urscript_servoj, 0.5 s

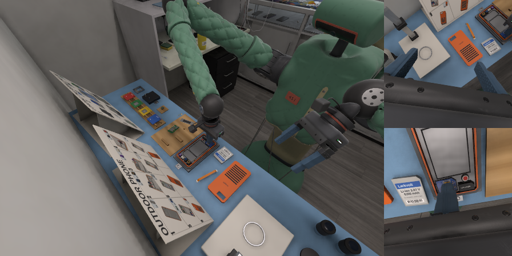R joints -46 138 47 131 109 -63 69, 570 -169 855, 0 0 -100, 5 -100 0, 0. L joints 103 53 -69 142 -100 85 -139, 553 114 1067, 62 -27 -73, -65 -70 -29, 110. Torso joints 460. Base. Camera 914 156 1483, -40 -52 -75, -77 64 -4
servoj([-0.8036, 2.4001, 0.8178, 2.2846, 1.8961, -1.1015, 1.2057]) # right
rq_move(255) # right
servoj([1.7958, 0.9328, -1.2120, 2.4784, -1.7535, 1.4903, -2.4274]) # left
rq_move(0) # left
set_torso([0.460])
set_base([0.000, 0.000, 0.0000])

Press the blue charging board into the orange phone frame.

servoj([-0.8098, 2.4044, 0.8138, 2.2849, 1.8887, -1.0939, 1.2105]) # right
rq_move(245) # right
